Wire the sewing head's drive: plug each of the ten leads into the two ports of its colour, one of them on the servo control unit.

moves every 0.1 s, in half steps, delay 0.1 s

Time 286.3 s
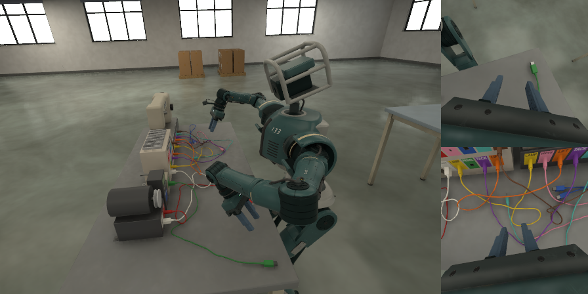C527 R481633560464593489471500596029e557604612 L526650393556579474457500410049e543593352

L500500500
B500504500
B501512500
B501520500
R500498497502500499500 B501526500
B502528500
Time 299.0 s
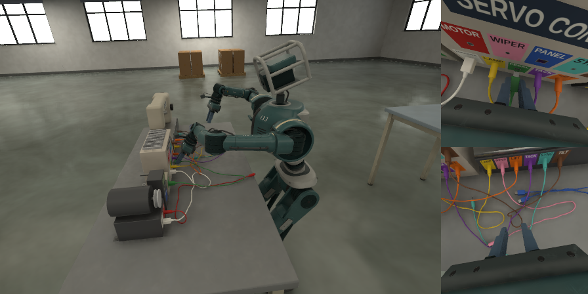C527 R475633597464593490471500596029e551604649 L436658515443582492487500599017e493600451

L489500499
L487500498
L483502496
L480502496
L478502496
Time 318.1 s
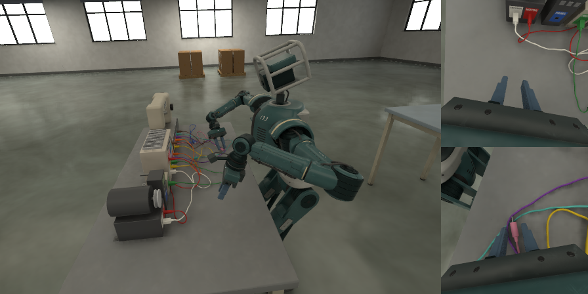C527 R498670572531579446414499450029e538607647 L497635415462593502506500600030e584601382

R500500500500500500471
hold
hold
hold
hold
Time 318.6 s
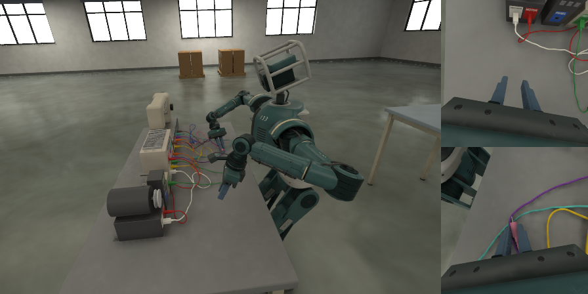C527 R498670572531579446414499450013e538607647 L497635415462593502506500600030e584601382

hold
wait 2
R500492500
R499478496500502500500
R487454482500512500500
R474436467500522500500
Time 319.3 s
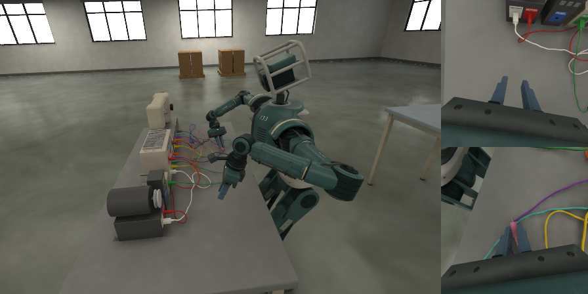C527 R497665570528579445412499453012e538607647 L497635415462593502506500600030e584601382

R459436448500538500500
R450446434499552498500
R444458430497560500500
R445470431498564501500
R446476436500566500500e461490486 Le501500502
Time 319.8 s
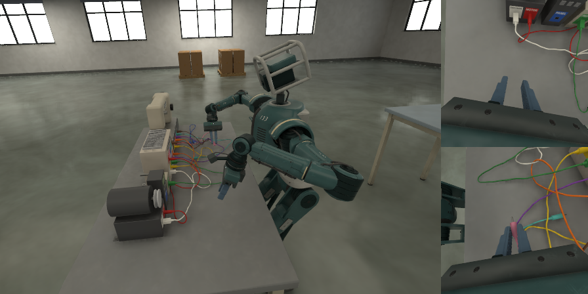C527 R485652555504579439400500493012e533606646 L497635414462593502506500600030e584601382

R449480439500566500500
R450484440498566501500
R453486443497564500500
R453486443499564498500
R451486444499566498500e406484433
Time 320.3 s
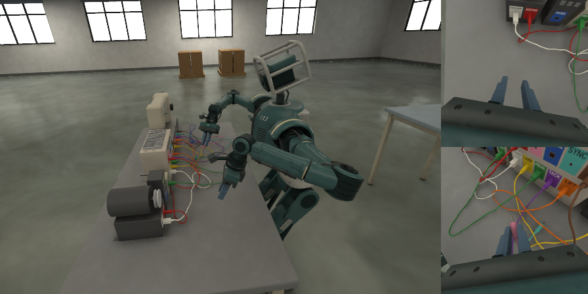C527 R471647539468579447414500551012e518604639 L497635415462593502506500600030e584601382

R448486441497568500500e402478416
R447486440498568501500
R446484436498564501500
R445482434497560500500
R443486438499554498500
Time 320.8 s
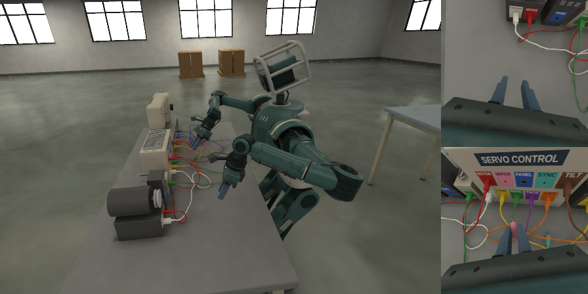C527 R457643522443579475459500591012e492599614 L497635414462593502506500600030e583601381

R441492445500542500500
R446500460498528501500
R455506476498514501500e488498460 L500500500
R468508488500506500500
R482504495
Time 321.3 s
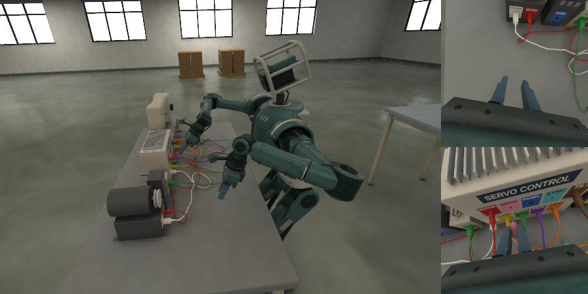C527 R442643510438578492487500599012e482597590 L497635414462593502506500600030e583601381

hold
hold
hold
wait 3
R497502500500502494500
R494502500502504490500
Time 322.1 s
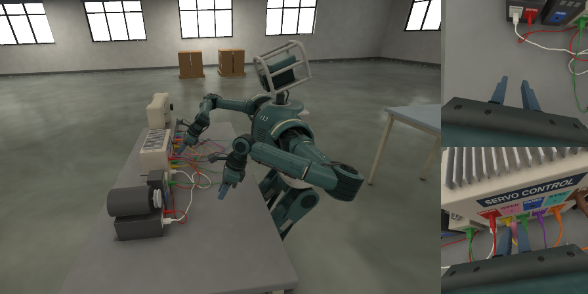C527 R441643510439579493488500599012e481597589 L497635414462593502506500600030e584601382

R489502499501504489500
R486502499499504490500
R486502499500502494500
R489502499
R489500499
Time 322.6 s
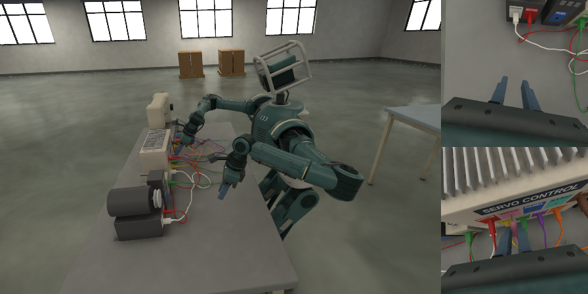C527 R438644510445583495491500600012e481597587 L497635414462593502506500600030e584601382

R487500498
R485500498
R482500497
R479500497
R477500499
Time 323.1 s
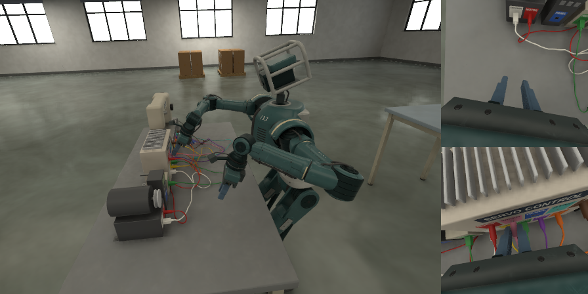C527 R435644509446584495491500600012e481598586 L497635415462593502506500600030e584601382

R473500497
R473500497
R472502498
R475502498
R487502501498502507500
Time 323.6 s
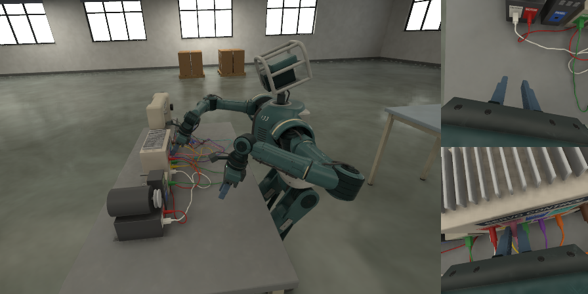C527 R434644509448585496490499600012e480598585 L498635415462592502506500600030e584601382

R500502500
R503500500
hold
R501500502
hold
R501500502500500500517
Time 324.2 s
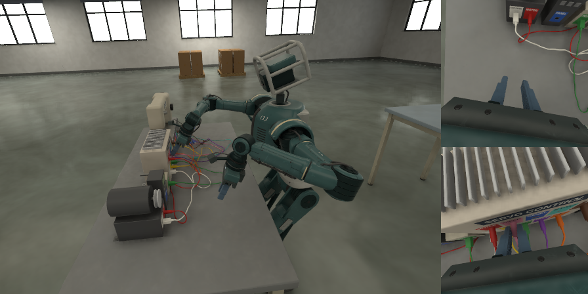C527 R434644509445583495491500600012e480598585 L497635414462593502506500600030e584601381

hold
hold
hold
hold
R506494500
R515486502
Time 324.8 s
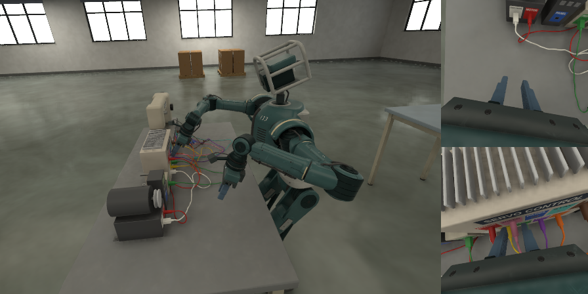C527 R434644509445584495491500600029e481598586 L497635414462593502506500600030e584601382

R542474514
R566470527500498503500
R586488547e517484559
R594514564500496503500
R588532579500494506500 L500500500
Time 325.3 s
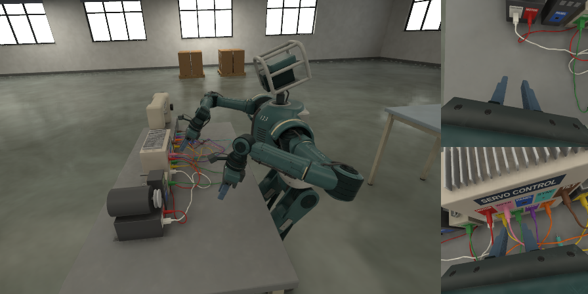C527 R448639515444583494490500599029e483595594 L497635414462593503506500600030e584601382

R578542589500496506500
R562548595500496506500
R548554597500494503500
R523558586500496503500
R500560567500498503500e558528563
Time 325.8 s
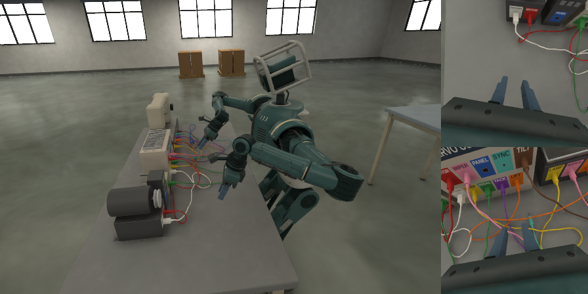C527 R467650540440580490485500599029e496602620 L497635414462593503506500600030e584601382

R489556539
R488544516
R493526504
R497512500
hold
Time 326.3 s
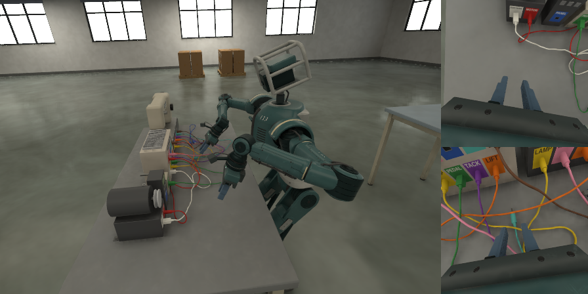C527 R466663549439579490484500599029e505608629 L497635414462593502506500600030e584601382

hold
hold
R489502499
R478506496
R468514494
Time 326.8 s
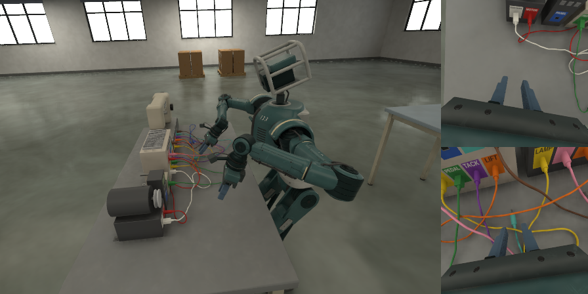C527 R464664549439579490484500599029e504608629 L497635414462593502506500600030e584601382

R461522492
R468530494
R482532497
R492524499
R500514500e497500497
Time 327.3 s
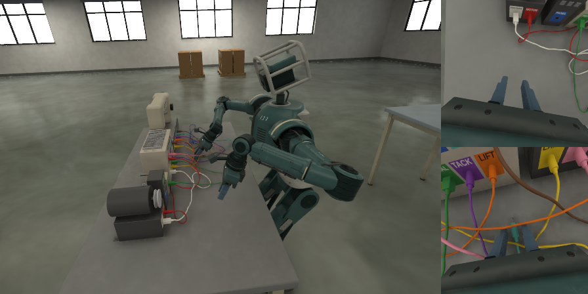C527 R456671547439579490484500599029e501612626 L497635414462593502506500600030e584601382

R500504500
hold
hold
R500502500500500500471
hold
hold
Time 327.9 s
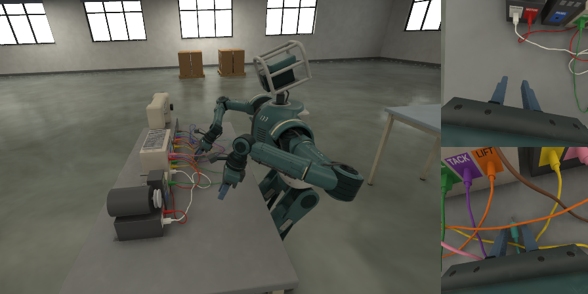C527 R456671548439579490484500599025e501611626 L497635414462593502506500600030e584601382

hold
hold
hold
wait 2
R508500501
R518496503
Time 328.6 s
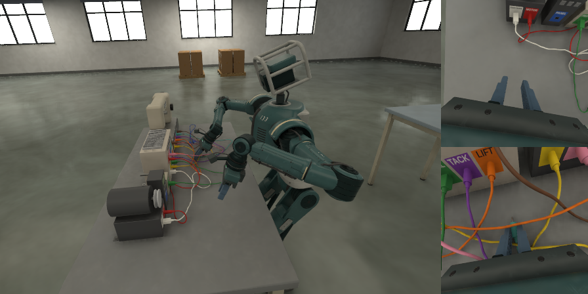C527 R457671547439579490484500599012e501611626 L497635414462593502506500600030e584601382

R541482504
R556466504
R547438496
R522414486500502500500e486458491
R483410475e475450474 Le501498502
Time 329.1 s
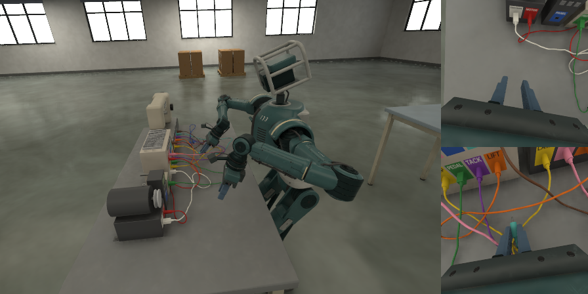C527 R467658547439579490484501599012e502606627 L497635414462593502506500600030e584601382

R450420467502504499500e467458465
R424440463e464470459
R413458462500502500500e466474455
R416478468498502501500
R425492473
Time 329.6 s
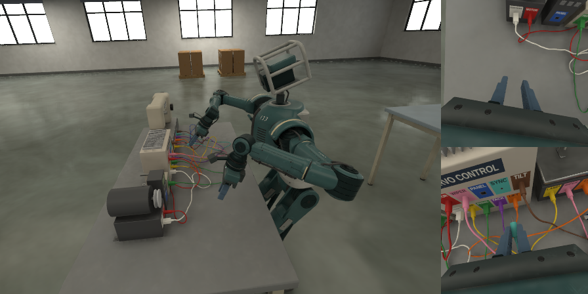C527 R450644538439579492487500599012e495599618 L497635414462593502506500600030e584601382

R443502481
R460506488
R476504494
R490502498
hold
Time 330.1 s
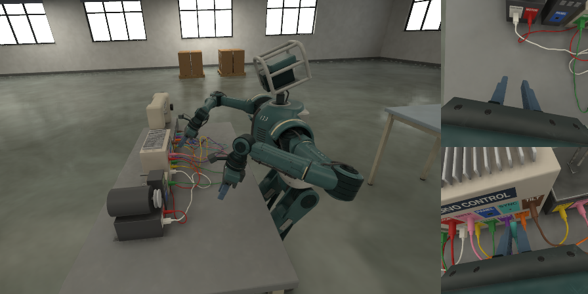C527 R438644534439579492487500599012e490599612 L497635414462593502506500600030e584601382

hold
R500500500
hold
hold
hold
R487500498
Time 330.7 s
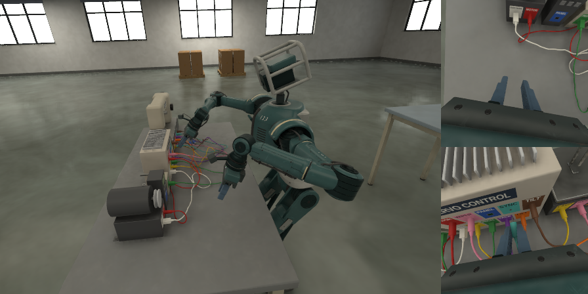C527 R438644534439579492487500599012e490599612 L497635414462593502506500600030e584601382

R479498497502500499500
R482500497
R487500498
R489500499
R487498498
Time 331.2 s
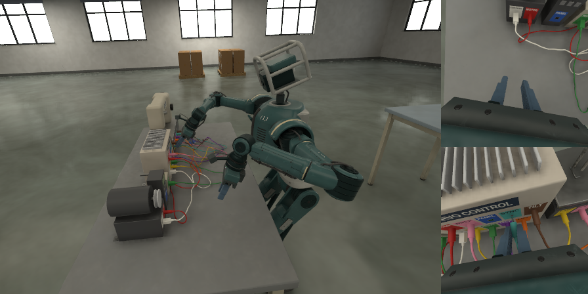C527 R435644534440579492487500599012e489599610 L497635414462593502506500600030e584601382

R486500496
R482500497
R479500497
R478500496
R475500496
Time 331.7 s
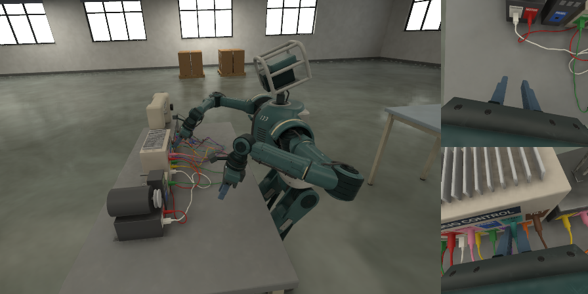C527 R431644533440580493487499599012e489600609 L497635414462593502506500600030e584601382

R473500497
R470500497498500504500
R475500498
R487500498
R500500500
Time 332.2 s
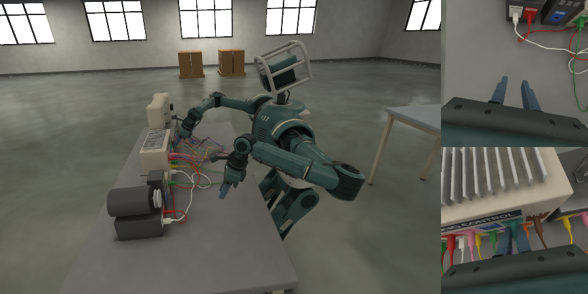C527 R431644533441580493487499599012e488600608 L498635415462593502506500600030e584601382

R503500500e505492509
Re503490503
hold
hold
hold
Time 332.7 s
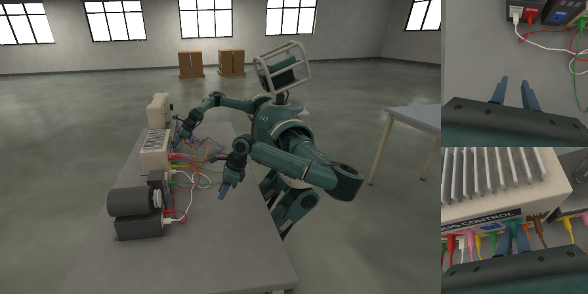C527 R431645533439579492487500599012e489599609 L497635414462593502506500600030e584601382

hold
R503498500500500500517
hold
hold
hold
R501496502
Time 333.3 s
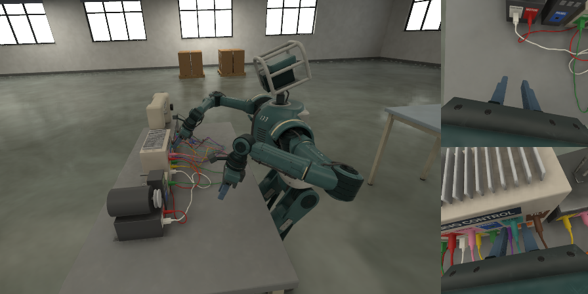C527 R431644533439579492487500599029e489599609 L497635414462593502506500600030e584601382

R507488502
R518468508502498499500
R530440519500494497500
R541414531499490496504
R547398544500486494500
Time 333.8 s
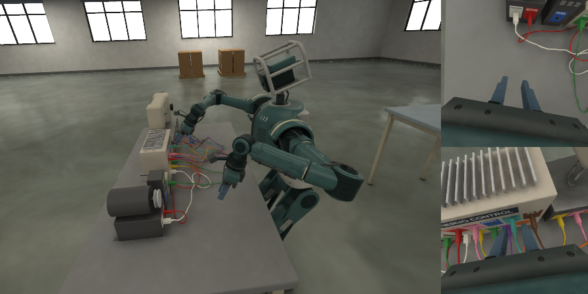C527 R436634536440580491484500599029e493594614 L497635414462593503506500600030e584601382

R548392551502482493500
R545392557502480490500
R541394562504478489500
R541398568505474490500
R539406575505472490500
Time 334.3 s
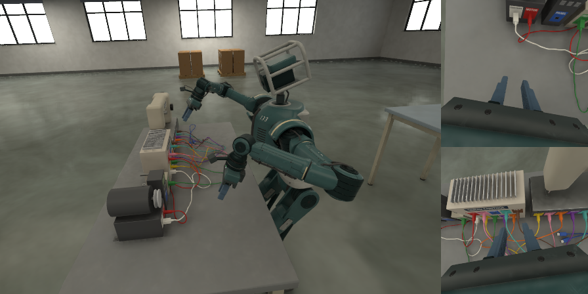C527 R447608549448584483469500595033e503587625 L497635414462593503506500600030e584601382

R537412582505472488500e541482528
R531422590505472488500e537484524
R528432598506470489500
R523450608509468489500
R518468617509468489500
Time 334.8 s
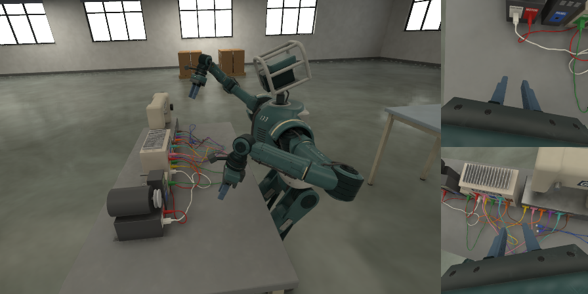C527 R457583576464590474442500581033e515584633 L497635414462593503506500600030e584601382

R511488618509468489500e526500517
R504510616511468491500e533498519
R495530616512468492500e537490518
R489548611512468492500e532494515
R485564604512468492500e516500510
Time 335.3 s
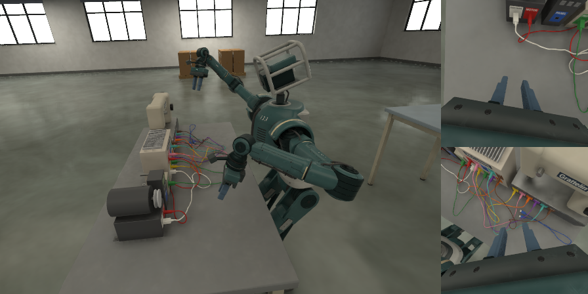C527 R459583605479594474422500562033e522583638 L497635414462593502506500600030e584601382

R478578596515468492500
R475588586514468495500
R472598578514470495500
R469602570513470497500
R466606562513472497500
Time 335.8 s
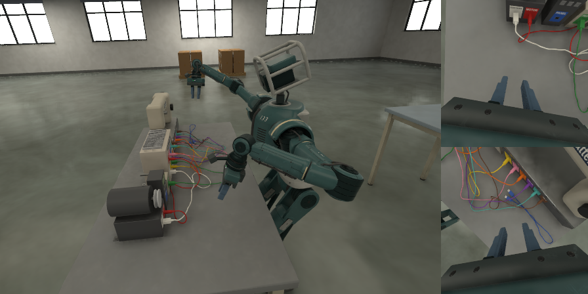C527 R452608632494598481406501534033e522589639 L497635414462593502506500600030e584601382

R467610556513474499500
R467614550511474501500
R466616546510476499500
R463616540510480499500e467520484
R465614533508482501500
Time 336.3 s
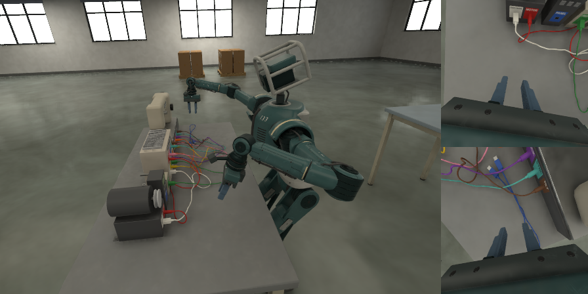C527 R444636646499599489401500512033e517595638 L497635414462593502506500600030e584601382

R471604525507486502500
R479586516504490502500
R484562506
R490540501501498502500
R494522500
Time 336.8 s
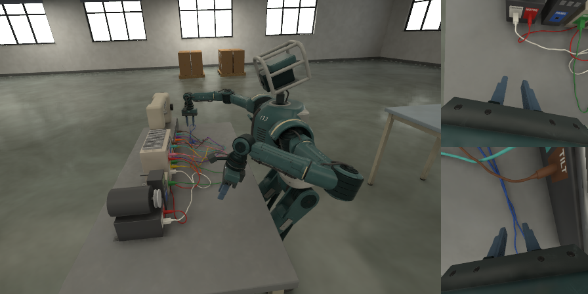C527 R437663652500600494400500500033e509602633 L497635414462593502506500600030e584601382

R497508500
hold
R502500499
hold
hold
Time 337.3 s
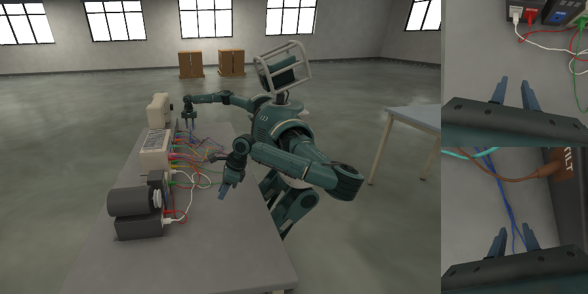C527 R437665652500600494400500500033e509603633 L497635414462593502506500600030e584601382

R501500492500500500497
R503502482500500500496
R505508466
R506512452502502499497
R506518447
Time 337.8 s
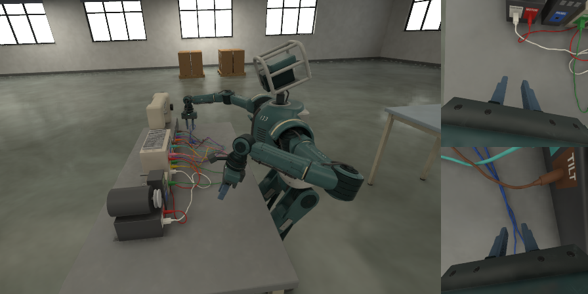C527 R437666647500600495400500500029e511603634 L497635414462593502506500600030e584601382

R507522451500500500497
R505528466
R503530482499500498497
R501522492
R499510498500500500497
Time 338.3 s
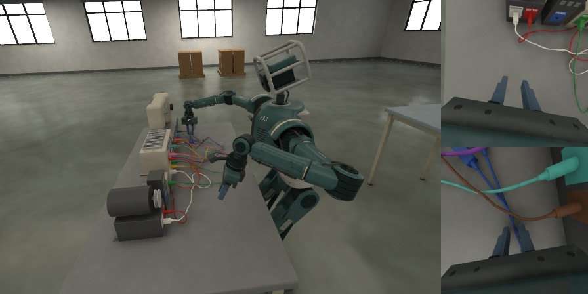C527 R439672637501600495400501501020e513604636 L497635414462593502506500600030e584601382

hold
R500506500500500500497
hold
R500506500500500500497
hold
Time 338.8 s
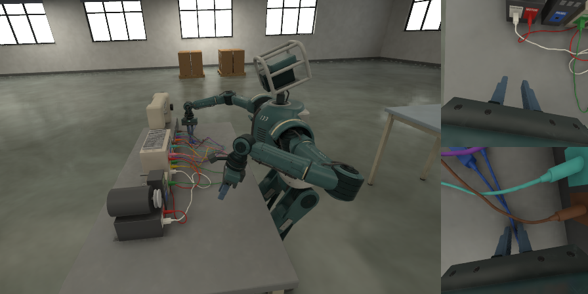C527 R439673636500600495400500501014e513604636 L497635414462593503506500600030e584601382

R500506500498500501497
hold
R497506500499500498497
hold
hold
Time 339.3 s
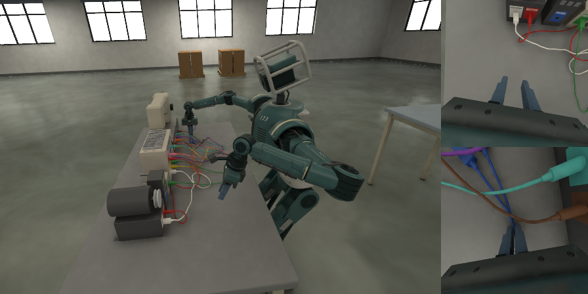C527 R439673636501600495400501501004e512604635 L497635414462593503506500600030e584601382

R497506500
R498504504
R504502510500500503496
R518498527500500503497
R534494542500500500500
R544492550500500500508
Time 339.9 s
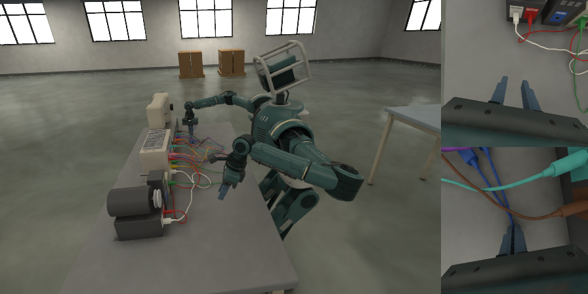C527 R441673639500600495400500501004e515604637 L497635414462593502506500600030e584601382

R547492557
R550494560
R552496559
R550498557
R547500557
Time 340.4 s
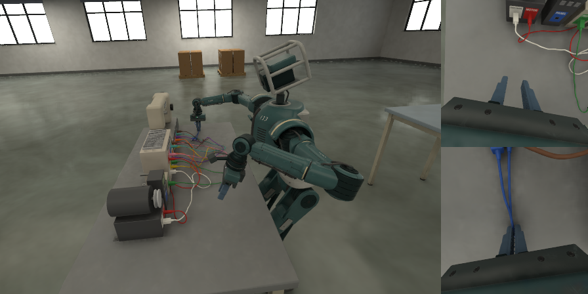C527 R454671654500600495400500501004e527605644 L497635414462593502506500600030e584601382

R543504552
R538506544
R529504533
R520504523
R511504512
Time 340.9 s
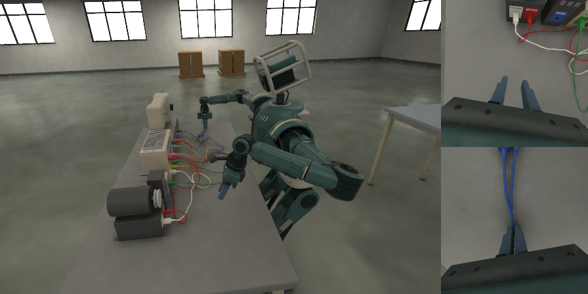C527 R466672668500600495400500501004e536606647 L497635414462593502506500600030e584601382

hold
R501502502
hold
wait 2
R500500500500500500520
hold
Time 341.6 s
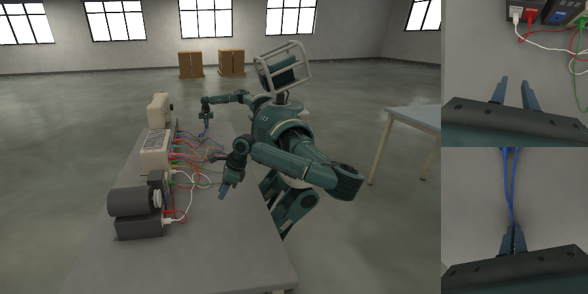C527 R466672669500600495400500501004e537606647 L497635414462593502506500600030e584601382

hold
hold
hold
hold
R498496501
R500488503
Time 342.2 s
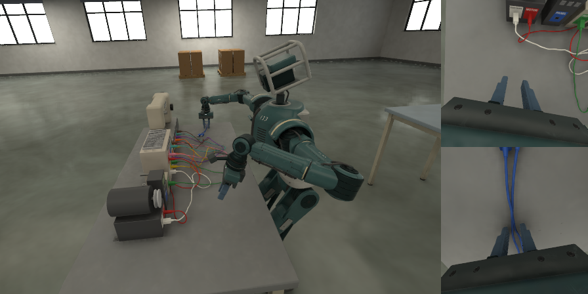C527 R467672669500600495400500501024e537606647 L497635414462593502506500600030e584601382

R500468500494502500500
R499442493487504501500
R496434474474510501509
R495442449462516502500
R495458430451520505500
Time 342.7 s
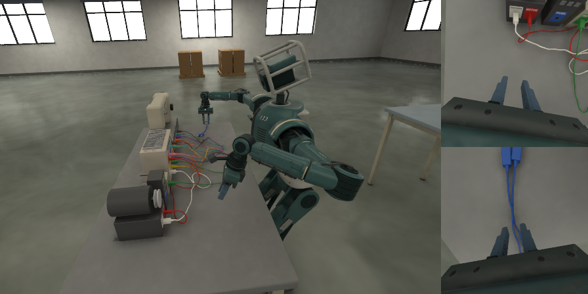C527 R466660665499598481400500507033e536604646 L497635414462593502506500600030e584601382

R494476420447522507500
R494496423451520508500
R493514432460516509500
R495528449473512505500
R496536469486506502500
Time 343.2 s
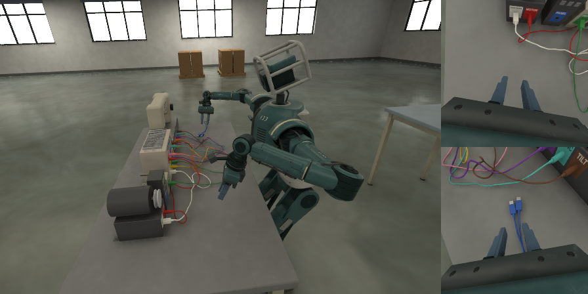C527 R464657647487583446403500523033e541606648 L497635414462593502506500600030e584601382

R498530486
R499518493498500501500
hold
R500502500
hold
